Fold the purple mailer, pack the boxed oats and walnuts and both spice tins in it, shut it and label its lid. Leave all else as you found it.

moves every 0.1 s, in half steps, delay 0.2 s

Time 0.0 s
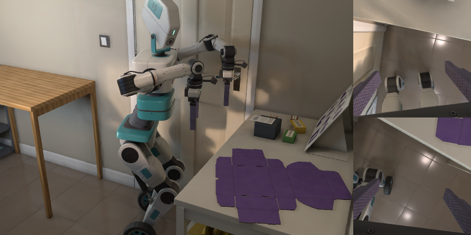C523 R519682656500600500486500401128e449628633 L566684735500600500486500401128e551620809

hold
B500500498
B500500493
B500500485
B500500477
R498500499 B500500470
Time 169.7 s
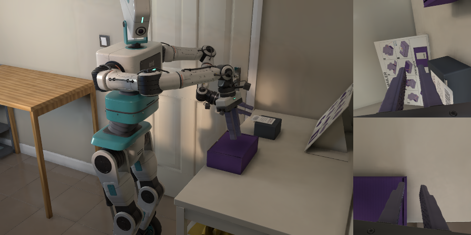C523 R561672606522597486445500416030e480609585 L590680697591520464483598512024e532631789

B493500520
R500502496 L501502496
L502502494500500500500
R501502498
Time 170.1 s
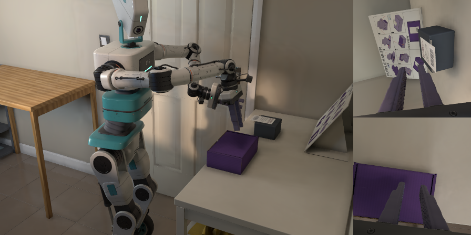C523 R565672621523596488454500411030e485609590 L584680714594520473482598510024e521631798

hold
hold
hold
L503508499
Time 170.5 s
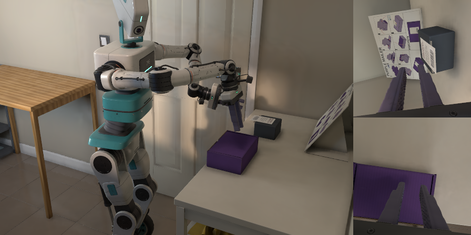C523 R565672620523596488454500411030e485609590 L585680713594520473482598510024e522631797

L511550498
L523590496
L536580490e516532465
L548546486
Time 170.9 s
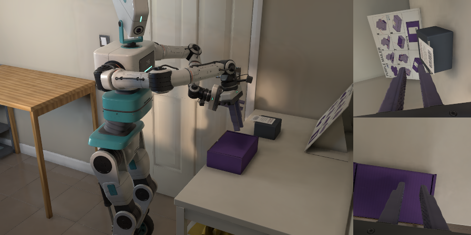C523 R565673620523596488454500411030e485609590 L588691713594520473482598510024e523637794

L551522483
L544514487499500502476
L526506493
hold
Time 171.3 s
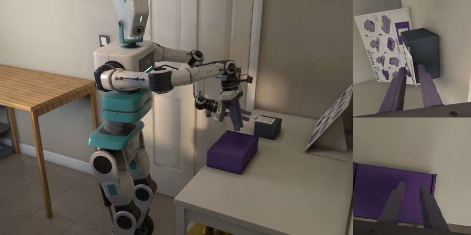C523 R565673620523596488454500411030e485609590 L597697710594520473482598509024e526639787

hold
L500500500
hold
L500506500502502501500
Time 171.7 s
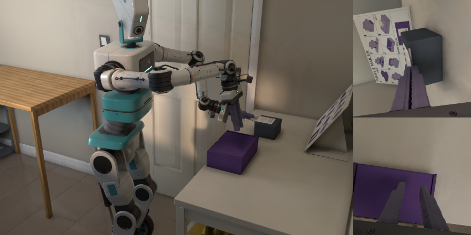C523 R565672620523596488454500411030e485609590 L599697709594519473483598509000e526639787

L500488500498502495500
L498466499494500489500
L496444499490500481500e498496506
L490438494489500479500e499498502
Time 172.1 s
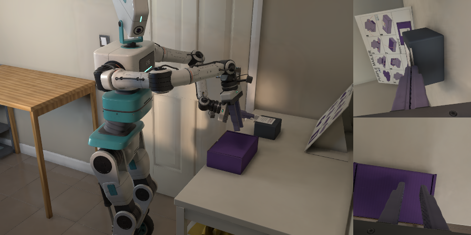C523 R565673620523597488454500411030e485609590 L599693709595514472488599507000e526640788

L476452467491500484500e507506481
L458472437495500492500e517514457
L449486420e519522441
L447494415e518524432
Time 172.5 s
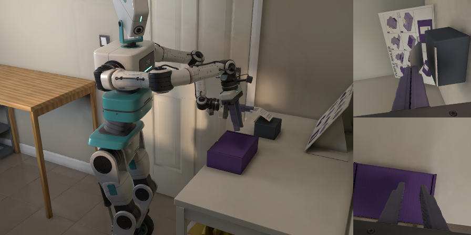C523 R565673620523596488454500411030e485609590 L595684704596502472499600501000e527641784

L447496415e514528426
L448498413e510528424
L448498413e506526419
L445498414501500503500e500526416
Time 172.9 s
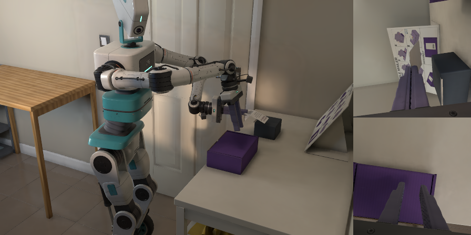C523 R565673620523596488454500411030e485609590 L584682686596501472499600500000e531647767

L445500414e495524414
L447502415
L448502413
L448504413
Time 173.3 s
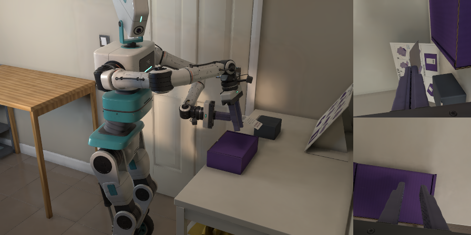C523 R565672620523596488454500411030e485609590 L570682664596502472498600501000e529653748

L445504414501500503500e470518411
L445504414e466514412
L445504414e458514415
L451504421e455512422
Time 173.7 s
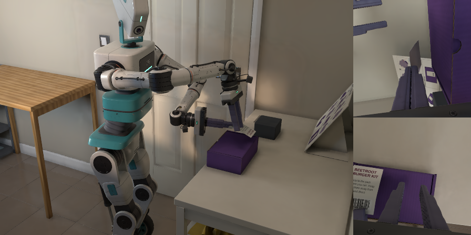C523 R565673620523596488454500411030e485609590 L559683645596503473497600501000e523658729

L469502452
L489500483
hold
hold
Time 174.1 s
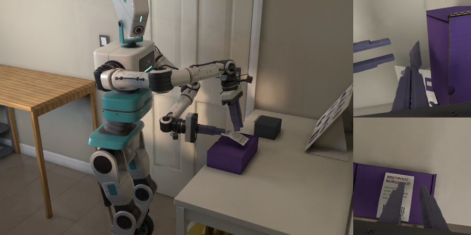C523 R565673620523596488454500411030e485609590 L552683634596503473497600502000e516659718

R507522505504500506500 L499510502502500505500
R513544511508500514500 L497520501505500510500
R516554515507500516500 L499524502506500511500
R514552514506500513500 L499524502506500511500
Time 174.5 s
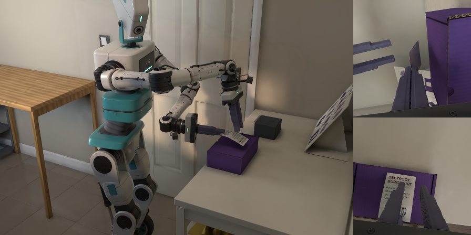C523 R566676621520597490453500411030e487612593 L551684634596506473495600503000e516660718

R512550518 L497526501508500514500
R512548520502502501500 L497526501508500514500
R508544514 L497520501505500510500
R504540506500500500500 L499512502502500505500
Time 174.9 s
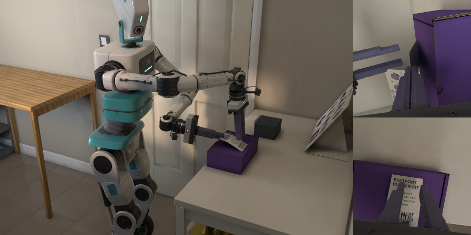C523 R569687625512599493453500412030e492618599 L551690634595516473485599508000e516661719

R501538503
R502534501 L500500500500500500514
R502520501e500502500
hold
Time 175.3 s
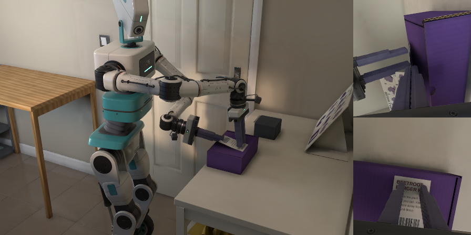C523 R570696626512599494453500412030e493623600 L551692635594520474482598510000e516661720

R500508500
hold
hold
L497500501
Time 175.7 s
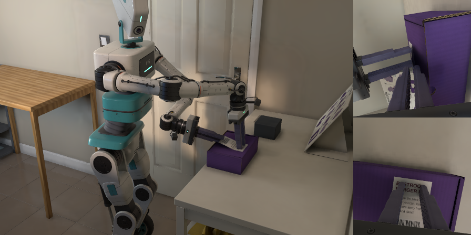C523 R570697626512599493453500412030e493622600 L551692635594520474482598510014e516661720

L478496507
R500504500 L461492513502502501506
R500496500 L464486520500508500500
R497486501 L477482532500516500510e533484543
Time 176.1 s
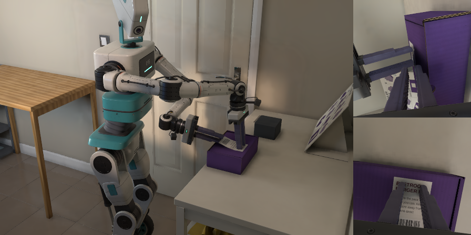C523 R570697626512599493453500412030e493622600 L547691635594520473482598510020e516662720

R478484513 L491480539500524500500
R462494522 L501478541500530500510
R471510514 L505478543500530500500
R490520505 L505476543500530500510
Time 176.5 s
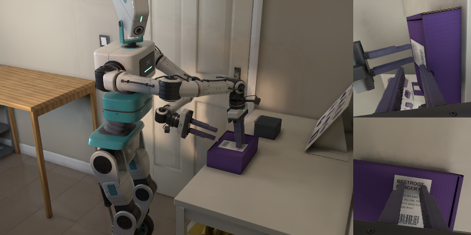C523 R566695628512599494453500412030e491620597 L543688643589521460483598512039e525657734

R499518502 L503478542500530500500
R500504500 L502480539500528500500e525446591
R500494500 L501488524500518500500
R497484503
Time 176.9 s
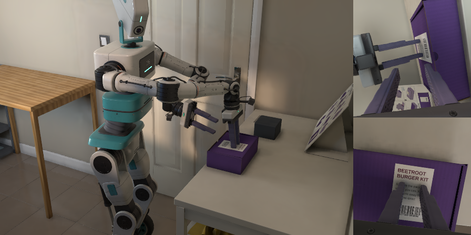C523 R564697629512599493453500412030e491622596 L543682652578521440486598516050e532647755

R478484513
R460494521
R468510516 L502500501
R487522506
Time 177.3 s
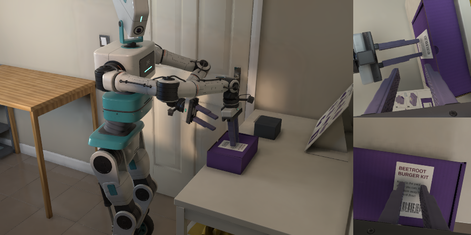C523 R560695631512599494453500412030e489620594 L544681654574521436487598517050e532645757

R498518499
hold
R502492501
R497482501e500484500
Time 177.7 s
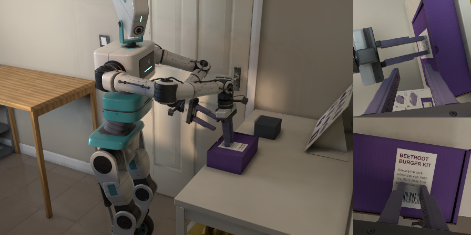C523 R558697632512599493453500412030e489621593 L544681654574521436487598517050e532645758

R478482513
R459494523
R468510516
R490522505
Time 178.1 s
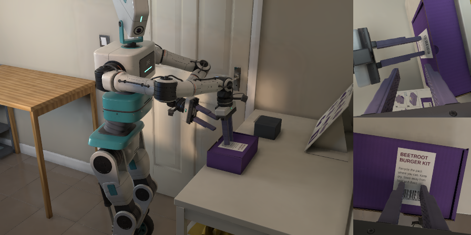C523 R554695634512599494453500412030e487619592 L544681654574521436487598517050e532645758

R500518500
R500500500500500500505
R497462497
R492426488500500500527
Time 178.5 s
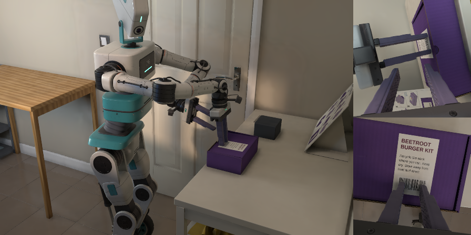C523 R552698635512599493453500412030e487620591 L544681654574521436487598517050e532645758

R479416472e472456472
R467424457500500500538e464458465
R463428451e456466459
R464434454e458474464
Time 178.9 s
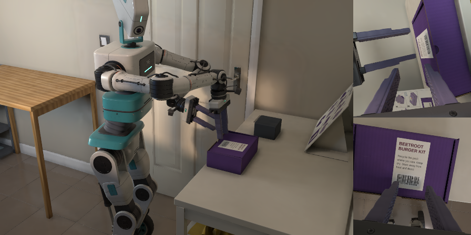C523 R548683631513599493453500412067e482612585 L544681654574521436487598517050e532645758

R477460472e477482482
hold
hold
hold
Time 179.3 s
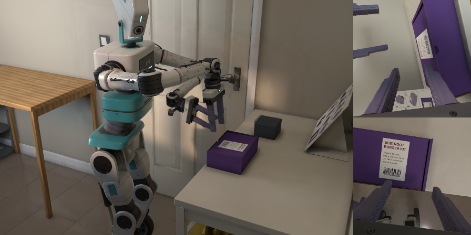C523 R542671623513599494453501412080e475608580 L544681654574521436487598517050e532645758

hold
hold
hold
hold
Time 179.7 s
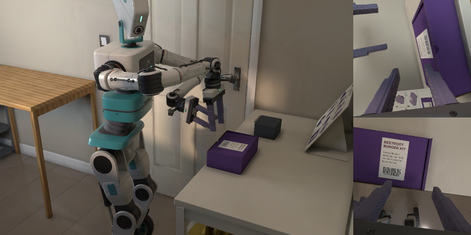C523 R542672624513599493453500412080e476608581 L544681654574521436487598517050e532645758

hold
hold
hold
hold
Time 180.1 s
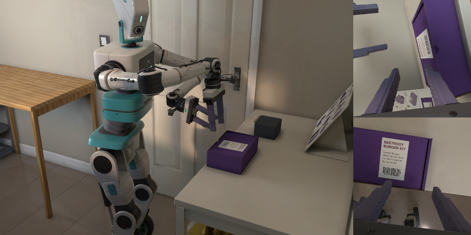C523 R542672624513599493453500412080e476608581 L544681654574521436487598517050e532645757

hold
hold
hold
hold
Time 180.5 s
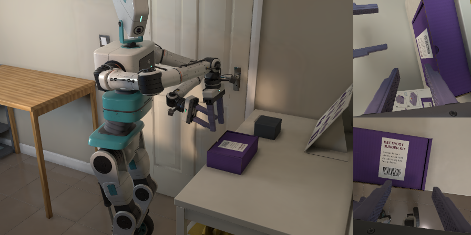C523 R542672624513599493453500412080e476608581 L544681654574521436487598517050e532645757

done
